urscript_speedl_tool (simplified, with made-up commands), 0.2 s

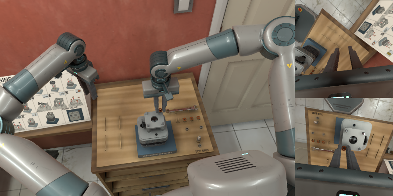R 21 773 504, 0 100 0, -99 0 -13, 17. L -267 733 561, 0 100 0, -81 0 59, 32. Base. Camera 1017, -3 81 59, 100 4 0

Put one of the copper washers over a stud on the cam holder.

right: speedl(in_tool([0.000, 0.001, 0.032, 0.00, 0.00, 0.00]), a=5)
right: rq_move(233)
left: speedl(in_tool([0.000, 0.000, 0.000, 0.00, 0.00, 0.00]), a=5)
left: rq_move(191)
set_base([0.000, 0.000, 0.00])
